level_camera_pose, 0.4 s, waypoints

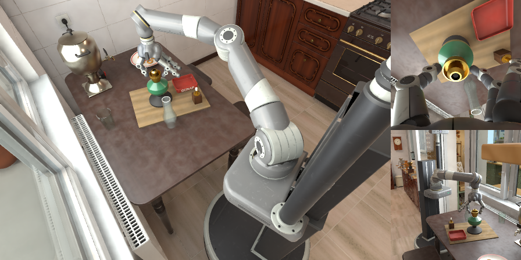R -241 714 951, 0 100 0, 100 0 -8, 66, tips 0 -45 176, 30 122 159, 0 43 178, -30 125 157. Base. Camera 1656, -4 78 63, 100 5 0
R440679488500600500600500492066t500500500i500500500m500500500r500500500 B500500500

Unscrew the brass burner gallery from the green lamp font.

R440678488500600500600500494059t500505500i500502498m500495500
